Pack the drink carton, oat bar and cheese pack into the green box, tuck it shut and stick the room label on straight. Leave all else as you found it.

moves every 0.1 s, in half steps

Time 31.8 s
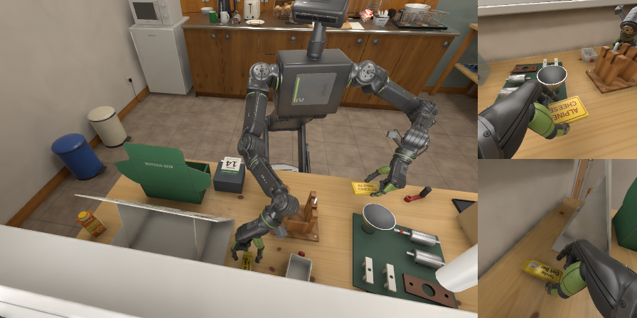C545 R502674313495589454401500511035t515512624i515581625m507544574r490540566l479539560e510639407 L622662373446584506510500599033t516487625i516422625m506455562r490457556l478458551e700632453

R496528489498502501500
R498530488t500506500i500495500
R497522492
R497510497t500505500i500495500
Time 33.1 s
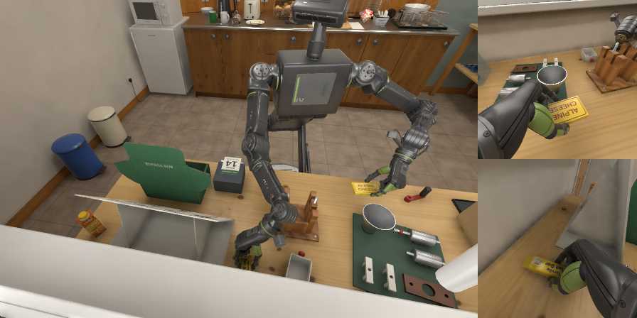C545 R502680310494588453401500512018t515523625i515569626m507544573r490540566l478539559e514637406 L622662373446584506510500599033t516487625i516422625m506455562r490457556l478458551e700632453

Rl501501497
Rt500510498i501490498m500500497r500500497
Rt501510498m500500497r500500497l501500498
Rm500500497r500500497l500500498
Rm500500497r500500497l500500498
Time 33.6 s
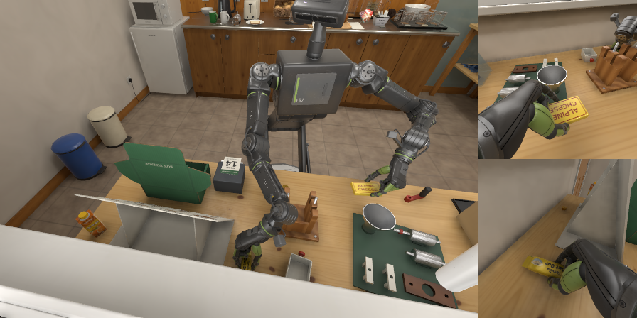C545 R502680310494588453401500512017t515524625i515568626m507544569r490540561l479540555e514637406 L622662373446584506510500599033t516487625i516422625m506455562r490457556l478458551e700632453

R501496502 L494494502
R501490502m500500497r500501497l500501498 L485488501
R499482503 L473480501
R499468503500498500500m500500497r500501498l500501498 L454468501
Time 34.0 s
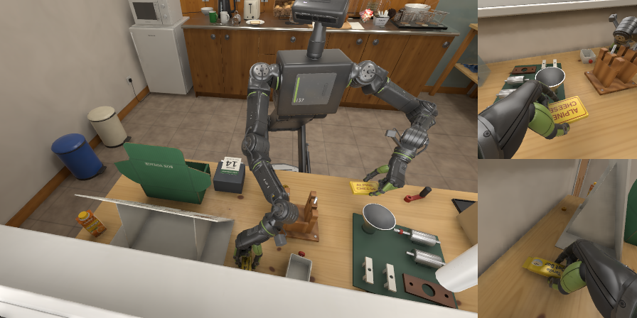C545 R502679310494588453401500512017t515524625i515568626m507544565r490541558l478541553e514637405 L619660372446584506510500599033t516487625i516422625m506455562r490457556l478458551e699633451

R505456507500494500500 L436456499500498500500
R512444515499488498500m500501498r500501499l500501499 L420448496
R516442522499482498500 L410444497500498500500
R521442531500474500500e454516520 L404444499500498500500
